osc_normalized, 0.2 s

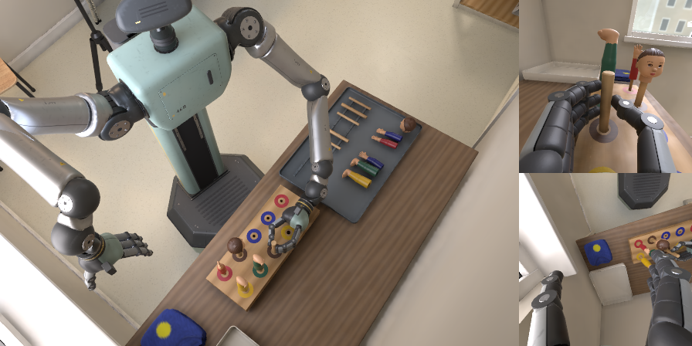R 431 -441 462, 0 0 -100, 0 100 0, 126, tips 0 -75 145, 23 74 147, 0 74 147, -23 74 147. L 557 -63 105, 22 -98 -2, -98 -22 1, 12, tips 0 16 145, 23 -14 147, 0 -14 147, -23 -14 146. Base. Camera 882 -292 1454, -37 24 -90, 64 76 -6

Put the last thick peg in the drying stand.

[0.000, 0.000, 0.000, 0.000, 0.000, 0.000, -1.00, 0.000, 0.000, 0.000, 0.000, 0.000, 0.000, 0.000, 0.000, 0.000, 0.000, 0.000, 0.000, -0.001, 0.000, -0.033, 0.000, 0.000, 0.000, 1.00, 0.000, 0.000, 0.000, 0.000, 0.000, 0.000, 0.000, 0.000, 0.000, 0.000, 0.000, 0.000, 0.000, 0.000, 0.000]
